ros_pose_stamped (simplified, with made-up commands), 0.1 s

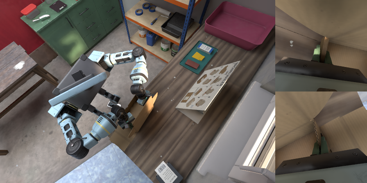R 574 -110 839, 47 -18 -86, -36 -93 -1, 2. L 613 105 846, 43 -5 -90, -10 -99 0, 10. Base. Camera 786 -182 1841, -28 32 -91, 88 45 -12
right_pose: {position: {x: 0.5743, y: -0.1102, z: 0.8389}, orientation: {x: 0.948, y: -0.180, z: 0.257, w: 0.045}}
right_gripper: {position: 0.0022}
left_pose: {position: {x: 0.6126, y: 0.1048, z: 0.8456}, orientation: {x: 0.973, y: -0.049, z: 0.224, w: 0.013}}
left_gripper: {position: 0.0096}
base: {forward: 0.0000, left: 0.0000, turn_left: 0.000}

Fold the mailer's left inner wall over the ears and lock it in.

right_pose: {position: {x: 0.5766, y: -0.1137, z: 0.8254}, orientation: {x: 0.947, y: -0.183, z: 0.260, w: 0.049}}
right_gripper: {position: 0.0000}
left_pose: {position: {x: 0.6160, y: 0.1056, z: 0.8363}, orientation: {x: 0.963, y: -0.054, z: 0.263, w: 0.016}}
left_gripper: {position: 0.0084}
base: {forward: -0.0001, left: 0.0000, turn_left: 0.000}
